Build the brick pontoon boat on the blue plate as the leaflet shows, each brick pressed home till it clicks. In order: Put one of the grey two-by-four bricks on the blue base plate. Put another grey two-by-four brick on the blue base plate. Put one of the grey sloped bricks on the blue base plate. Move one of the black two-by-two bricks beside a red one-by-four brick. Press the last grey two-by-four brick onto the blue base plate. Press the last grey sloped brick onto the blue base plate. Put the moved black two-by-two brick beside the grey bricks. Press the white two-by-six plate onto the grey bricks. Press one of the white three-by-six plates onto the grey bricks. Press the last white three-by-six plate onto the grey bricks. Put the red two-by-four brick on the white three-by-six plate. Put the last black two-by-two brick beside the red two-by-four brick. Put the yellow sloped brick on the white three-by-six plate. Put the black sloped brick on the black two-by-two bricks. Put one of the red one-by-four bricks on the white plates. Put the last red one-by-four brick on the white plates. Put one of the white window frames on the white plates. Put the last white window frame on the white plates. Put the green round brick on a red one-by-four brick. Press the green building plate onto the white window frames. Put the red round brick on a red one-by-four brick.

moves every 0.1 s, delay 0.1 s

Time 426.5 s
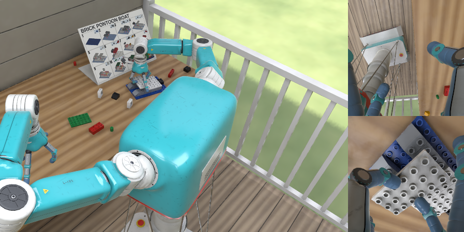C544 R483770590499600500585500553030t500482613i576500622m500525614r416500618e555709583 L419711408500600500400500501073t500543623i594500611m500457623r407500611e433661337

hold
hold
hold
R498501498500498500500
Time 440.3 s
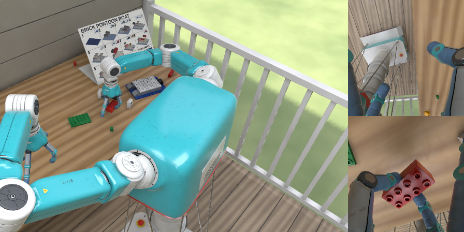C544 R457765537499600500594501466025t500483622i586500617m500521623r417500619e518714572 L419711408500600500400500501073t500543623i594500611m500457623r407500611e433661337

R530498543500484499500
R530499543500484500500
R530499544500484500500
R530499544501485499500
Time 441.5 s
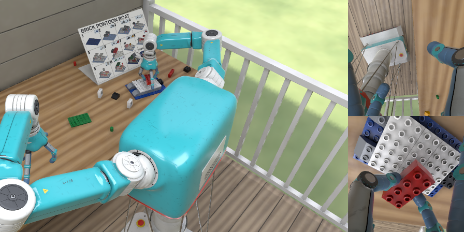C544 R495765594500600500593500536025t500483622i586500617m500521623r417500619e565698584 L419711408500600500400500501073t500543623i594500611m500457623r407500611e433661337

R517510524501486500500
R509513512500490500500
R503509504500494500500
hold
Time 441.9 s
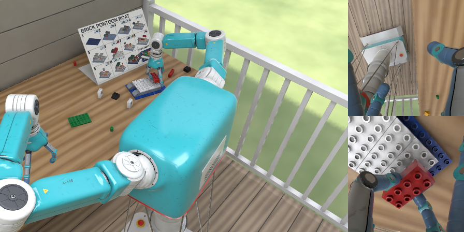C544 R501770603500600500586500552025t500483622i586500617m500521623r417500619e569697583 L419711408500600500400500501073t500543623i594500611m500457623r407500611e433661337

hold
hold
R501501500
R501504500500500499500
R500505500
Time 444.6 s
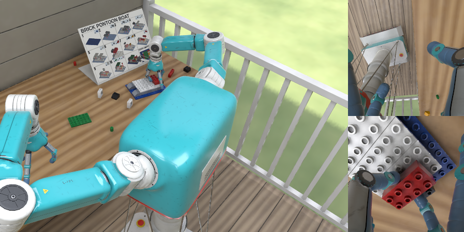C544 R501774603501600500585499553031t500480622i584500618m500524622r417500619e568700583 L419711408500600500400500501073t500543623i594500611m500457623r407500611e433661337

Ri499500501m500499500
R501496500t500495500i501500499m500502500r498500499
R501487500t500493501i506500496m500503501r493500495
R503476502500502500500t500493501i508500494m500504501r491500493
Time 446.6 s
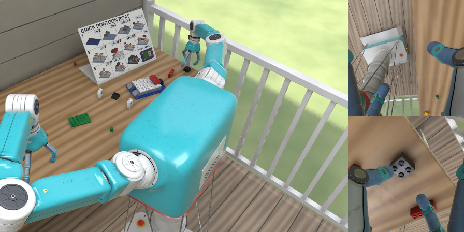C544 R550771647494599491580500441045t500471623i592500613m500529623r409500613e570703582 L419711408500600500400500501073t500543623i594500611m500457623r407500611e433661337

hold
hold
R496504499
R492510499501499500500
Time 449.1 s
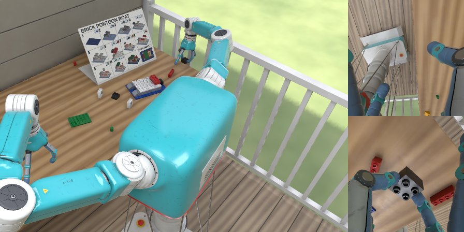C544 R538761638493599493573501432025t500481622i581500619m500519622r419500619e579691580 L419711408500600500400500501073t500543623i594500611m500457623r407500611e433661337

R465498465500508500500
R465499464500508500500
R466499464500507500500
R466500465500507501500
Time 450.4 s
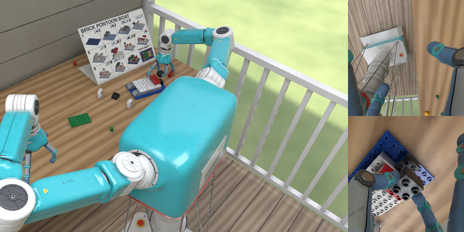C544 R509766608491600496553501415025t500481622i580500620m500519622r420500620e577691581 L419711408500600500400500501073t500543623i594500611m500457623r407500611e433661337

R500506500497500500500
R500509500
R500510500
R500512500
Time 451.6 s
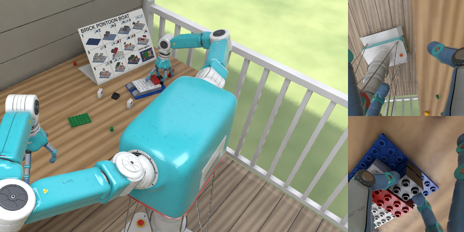C544 R508774608491599493553499415025t500481622i580500620m500519622r420500620e574696582 L419711408500600500400500501073t500543623i594500611m500457623r407500611e433661337

R500511499
R500509499
hold
R501508499499500499500
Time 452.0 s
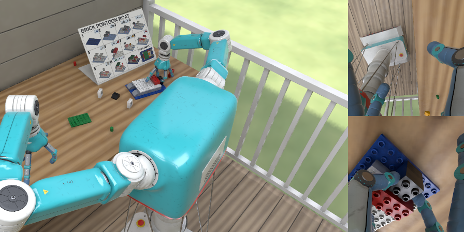C544 R508775608491599494553499415025t500481621i580500620m500519622r420500620e574696582 L419711408500600500400500501073t500543623i594500611m500457623r407500611e433661337

hold
hold
R501503499t500519490i499500500m500471482r501500500
R501499499t500507497m500489495
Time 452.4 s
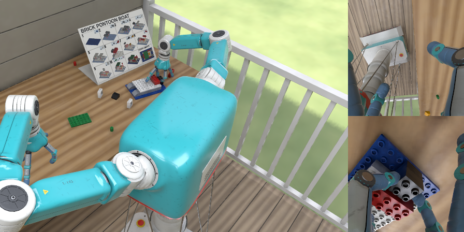C544 R508775608491599493553499415025t500481621i580500620m500519622r420500620e574696582 L419711408500600500400500501073t500543623i594500611m500457623r407500611e433661337

R501499500t500499500i501500500m500501500r499500500
R501499500t500498500i501500500m500502500r499500500
Rt500497500m500502500
Rm500502500
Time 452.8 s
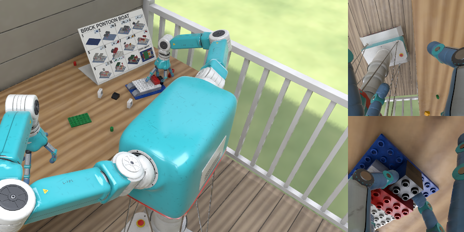C544 R508775608492599493553498415030t500478622i581500620m500521623r419500620e574696582 L419711408500600500400500501073t500543623i594500611m500457623r407500611e433661337

hold
Ri503500498m500503500r497500498
R500497499t500496500i508500495m500506500r492500495
R500488499t500495501i508500494r492500494
R500478498500499500500t500495501i508500494m500505500r492500494
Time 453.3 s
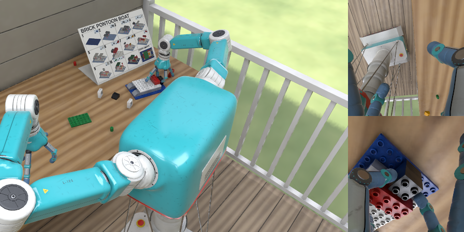C544 R509773608492599493553498415040t500474622i586500617m500527623r414500617e574695582 L419711408500600500400500501073t500543623i594500611m500457623r407500611e433661337

R498471489500491501500i508500494r492500494
R496469479500482501500i508500493r492500493
R494477469499477501500i506500495r494500495
R493486462499475501500
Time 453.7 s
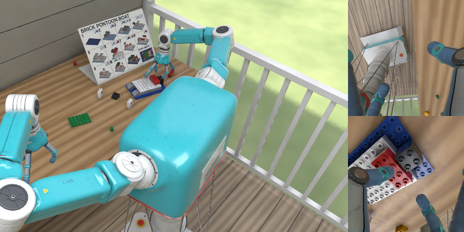C544 R507763601492599491567499426045t500471623i593500611m500529623r407500611e576690581 L419711408500600500400500501073t500543623i594500611m500457623r407500611e433661337

R493494458499474501500
R492497457499474500500
R491499456499474500500
R491499457498474501500
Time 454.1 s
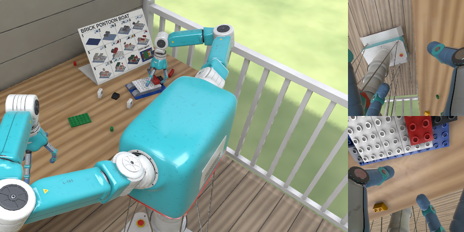C544 R504761583496599488591499458045t500471623i596500609m500529623r404500609e577689581 L419711408500600500400500501073t500543623i594500611m500457623r407500611e433661337

R492499457498474501500
R492499457499475500500
R492499457498475500500
R491499457498474500500
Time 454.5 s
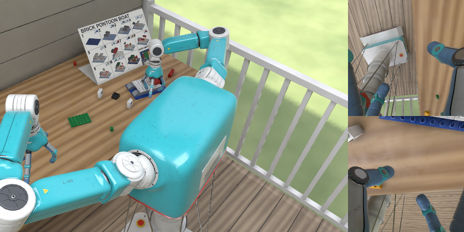C544 R500761562501599485600499500045t500471623i596500609m500529623r404500609e570694583 L419711408500600500400500501073t500543623i594500611m500457623r407500611e433661337

R492501457498474500500e473515503
R492505458499474500500e472517503
R493512462499474500500e471523501
R494520468498475499500e472526499
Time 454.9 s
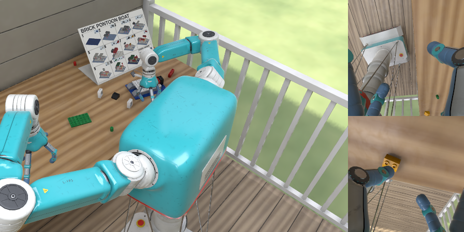C544 R497763546506599484594500535045t500471623i596500609m500529623r404500609e561700584 L419711408500600500400500501073t500543623i594500611m500457623r407500611e433661337

R496522481498477499500e479520498
R499520493499481500500
R501512499500489500500
hold
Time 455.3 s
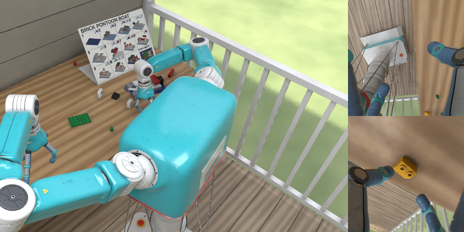C544 R496771539512598485578500562045t500471623i596500609m500529623r404500609e552709583 L419711408500600500400500501073t500543623i594500611m500457623r407500611e433661337

hold
hold
R501505496
R502511493
R503514493
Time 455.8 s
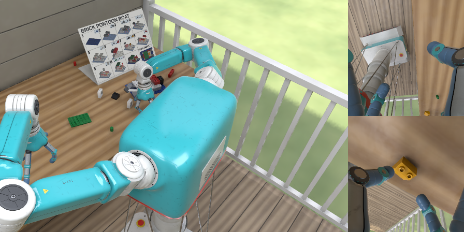C544 R496773539512598486578500563045t500471623i596500609m500529623r404500609e551710583 L419711408500600500400500501073t500543623i594500611m500457623r407500611e433661337

R502515496499499501500t500503500m500497500
R501513499t500504500m500496500
R500509500500500500500t500504500
R500504500t500504500m500496500
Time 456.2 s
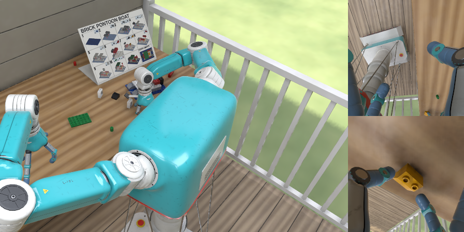C544 R497779537512598485577501563041t500473623i596500609m500528623r404500609e551714582 L419711408500600500400500501073t500543623i594500611m500457623r407500611e433661337

Rt500504500m500496500
Rt500504500m500496500
Rt500504500m500496500
Rt500504500m500496500
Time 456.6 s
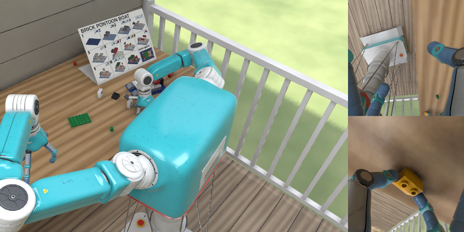C544 R496781537512598485578500563032t500478623i596500609m500523623r404500609e551715582 L419711408500600500400500501073t500543623i594500611m500457623r407500611e433661337

Rt500499500m500501500
Rt500503499i499500501m500495498r501500501
Rt500506497i496500504m500490496r504500503
R500498500t500512495i495500504m500483493r505500504
R500489499t500519489i495500504m500473484r505500504
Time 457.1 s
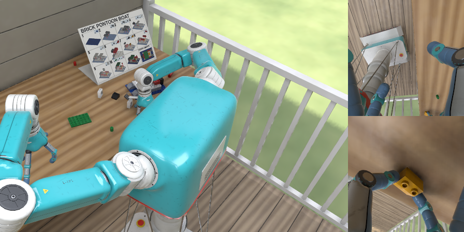C544 R496781537512598485578500563028t500480623i595500609m500521622r405500610e551715582 L419711408500600500400500501073t500543623i594500611m500457623r407500611e433661337

R500479501500499500500t500526483i495500504m500465475r505500504
R499470506500491500500i495500504r505500504
R498467513500483500500t500526484i494500504m500465475r506500504
R495472523500478500500t500525484i494500504r506500504
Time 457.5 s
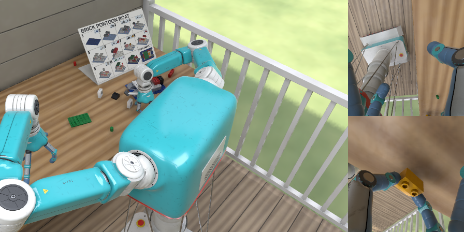C544 R496773538513598486574500567025t500482622i589500614m500520622r411500614e551710583 L419711408500600500400500501073t500543623i594500611m500457623r407500611e433661337

R493481533500476500500m500464474r506500504
R492489537500475500500i495500503r506500503
R492495539500474500500r506500503
R492498539501474500500
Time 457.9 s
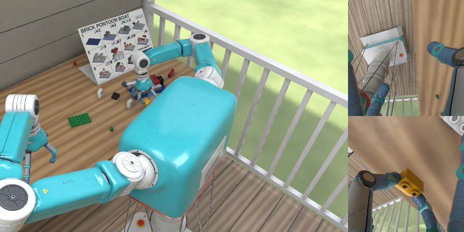C544 R493765553517598491542501591025t500482622i582500619m500520622r419500619e551703584 L419711408500600500400500501073t500543623i594500611m500457623r407500611e433661337

R492498539501474500500i498500501r504500502
R492498539500474500500
R492499539500474500500
R492499539500474500500i498500501r502500501
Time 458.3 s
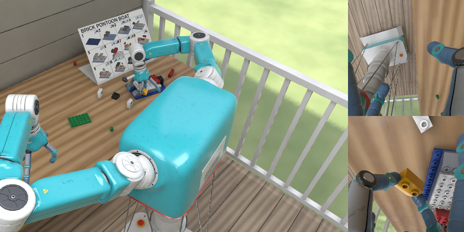C544 R489764568518598498510501600025t500482622i580500620m500520622r423500621e550702584 L419711408500600500400500501073t500543623i594500611m500457623r407500611e433661337

R492500538501474500500
R492503537501474500500
R493506535500474500500
R495509524500478500500
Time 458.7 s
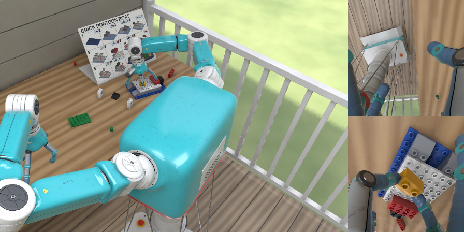C544 R486765586518598505471500596025t500482622i578500621m500520622r425500622e548702584 L419711408500600500400500501073t500543623i594500611m500457623r407500611e433661337

R498512511500483500500
R500508504500490500500
R501502501
R501499499501499501500
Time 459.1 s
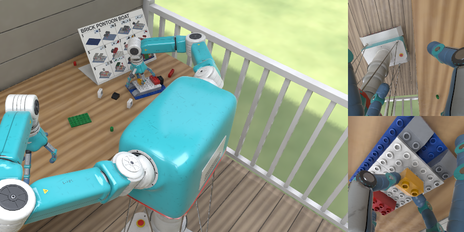C544 R484770593516598509448501585025t500482622i578500621m500520622r425500622e547704583 L419711408500600500400500501073t500543623i594500611m500457623r407500611e433661337

hold
hold
R501502501
R502505501500500501500
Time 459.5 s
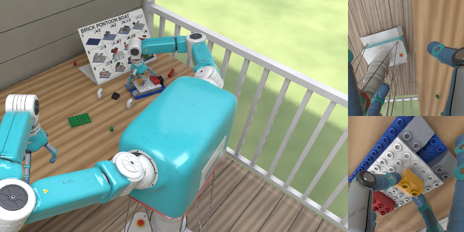C544 R484770592515598510447500585025t500482622i578500621m500520622r425500622e547704583 L419711408500600500400500501073t500543623i594500611m500457623r407500611e433661337

R502506500
R502504500
R501502499
hold
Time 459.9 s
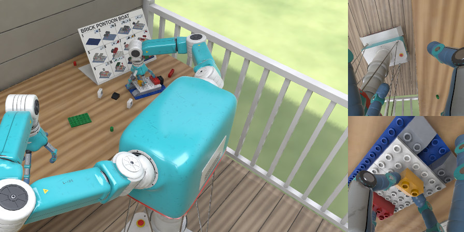C544 R485772593514599510447499585025t500482622i578500621m500520622r425500622e548705583 L419711408500600500400500501073t500543623i594500611m500457623r407500611e433661337

hold
R500498499
R500497499
hold
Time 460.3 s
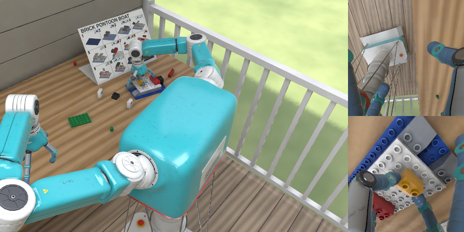C544 R485772593514599509447500585025t500482622i578500621m500520622r425500622e548705583 L419711408500600500400500501073t500543623i594500611m500457623r407500611e433661337

hold
R501499499
R501501500
R501502500
hold
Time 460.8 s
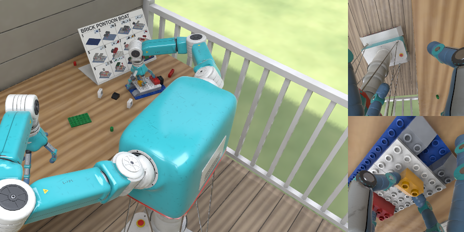C544 R485773593514599509447500585025t500482622i578500621m500520622r425500622e548705583 L419711408500600500400500501073t500543623i594500611m500457623r407500611e433661337

hold
R500502500
R500504500
R501506500
R501508500
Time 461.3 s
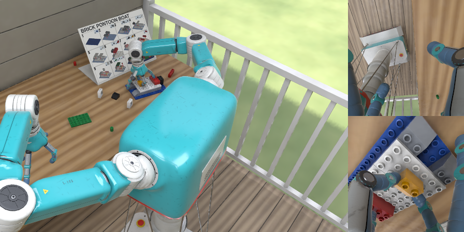C544 R485773593514599510447499585025t500482622i578500621m500520622r425500622e548705583 L419711408500600500400500501073t500543623i594500611m500457623r407500611e433661337

R501510500
R502510500
hold
hold
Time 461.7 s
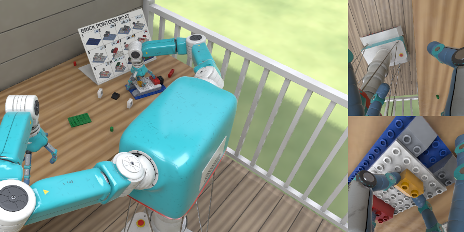C544 R485774593514598510447499585025t500482621i578500621m500520622r423500621e548706583 L419711408500600500400500501073t500543623i594500611m500457623r407500611e433661337

R501504500t500519489i499500500m500472483r501500500
R501499500t500507497m500489496
R501499500499500501500t500499500i501500500m500501500r499500500
R501499499t500498500i501500500m500502500r499500500
Rt500497500m500503500
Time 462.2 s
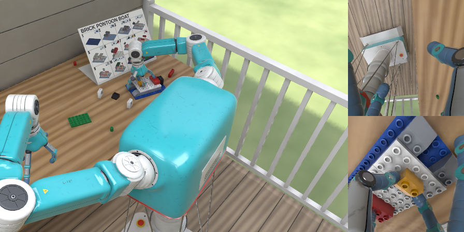C544 R485773593514599509447500585027t500480622i578500621m500521622r423500621e548705583 L419711408500600500400500501073t500543623i594500611m500457623r407500611e433662337

Rr501500500
R500499500
hold
R500497500
R500489499r501500501
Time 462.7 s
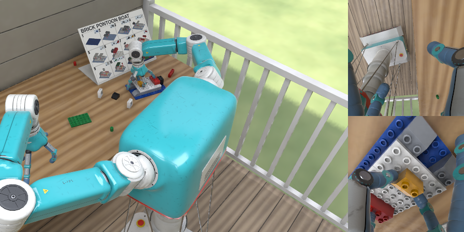C544 R485774593514599509447500585033t500478622i579500621m500524622r423500621e548705583 L419711408500600500400500501073t500543623i594500611m500457623r407500611e433661337

R497481497500499500500t500497500i502500499m500503500r498500500
R486478490499494501500t500495500i509500495m500504500r491500495
R475481483498489502500t500495501i513500492m500504501r489500493
R467487478497486503500t500496501i511500492m500503501r486500491
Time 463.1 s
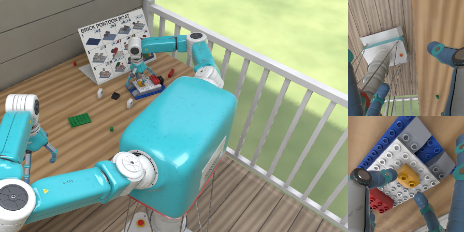C544 R482767591513599509444500583037t500475622i581500620m500526622r420500620e547703583 L419711408500600500400500501073t500543623i594500611m500457623r407500611e433661337

R463493475496484504500
R461498474496483504500i504500497r492500494
R461501474497483503500t500499500m500501500
R464506476497483503500
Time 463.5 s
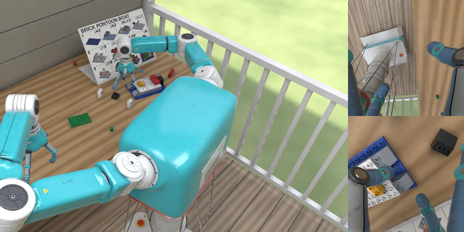C544 R466764580506600506426500567044t500471623i589500615m500528623r406500611e535705581 L419711408500600500400500501073t500543623i594500611m500457623r407500611e433661337

R470511480496483503500i503500497r498500498
R482515487496485502500i503500497r499500499
R493516495497487502500i503500497
R499510499498492501500i506500495r498500498
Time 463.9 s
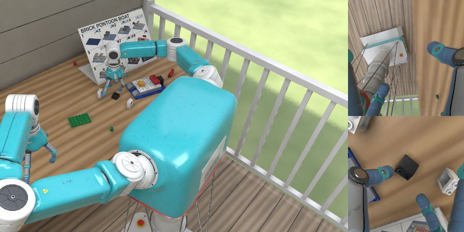C544 R453769572502600501412501547045t500471623i591500613m500529623r405500610e524709577 L419711408500600500400500501073t500543623i594500611m500457623r407500611e433661337

Rr498500498
hold
R501499500i502500498
hold
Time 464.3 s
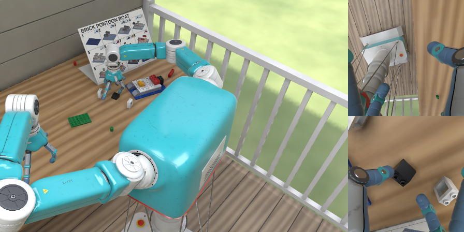C544 R453772572501600500409501541045t500471623i596500609m500529623r405500610e524710577 L419711408500600500400500501073t500543623i594500611m500457623r407500611e433661337

hold
R502505502
R503512504
R503515503500501501500
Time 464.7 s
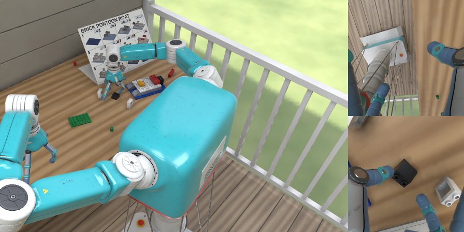C544 R453774572501600500409501541045t500471623i596500608m500529623r405500610e525711577 L419711408500600500400500501073t500543623i594500611m500457623r407500611e433661337

R502515501t500504500m500496500r499500499
R502513500m500495500
R501509500t500505500m500495500
R500503500t500505500m500495500r498500498
